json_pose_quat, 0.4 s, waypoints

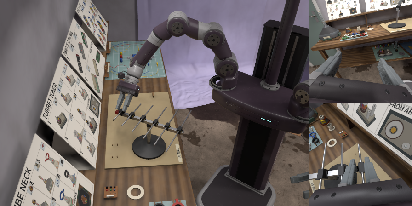R 444 -504 201, 73 14 -67, 19 -98 0, 23. L 314 293 114, 67 -71 -22, -73 -59 -35, 94. Base. Camera 1255 293 1075, -64 -48 -60, -60 80 1
{"right": {"position": [0.444, -0.504, 0.201], "rotation": [0.037, -0.910, -0.089, -0.402], "gripper": 0.023}, "left": {"position": [0.314, 0.293, 0.114], "rotation": [0.137, 0.648, -0.434, 0.610], "gripper": 0.094}, "base": [0.000, 0.000, 0.000]}

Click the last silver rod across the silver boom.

{"right": {"position": [0.442, -0.504, 0.206], "rotation": [0.039, -0.911, -0.085, -0.402], "gripper": 0.029}, "left": {"position": [0.314, 0.294, 0.114], "rotation": [0.136, 0.648, -0.434, 0.611]}}
